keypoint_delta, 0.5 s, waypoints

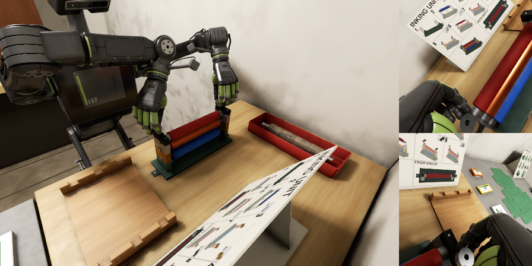R -114 339 481, 1 100 0, -26 0 -96, 17, tips 7 33 122, 24 63 125, 4 67 126, -13 59 121, -27 61 110. L 84 335 660, 0 100 1, -29 -1 96, 36, tips 15 -21 125, 21 -72 125, 4 -72 125, -13 -73 122, -27 -75 109. Base. Camera 1321, 2 60 80, 100 -3 0

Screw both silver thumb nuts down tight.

R499500497501501484494501518t519529487i496482494m500486495r500498500l500498500 L499500499500499500500499500t500500500i500500500m500500500r500501500 B500500500
